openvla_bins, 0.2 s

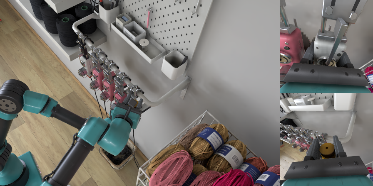R -22 33 962, 34 -64 68, 93 33 -15, 38. L -32 78 1180, 75 -50 43, 65 66 -37, 56. Camera 2321, 6 -53 -85

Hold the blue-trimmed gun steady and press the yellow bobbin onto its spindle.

135 148 146 135 125 120 77 128 128 128 128 128 128 125
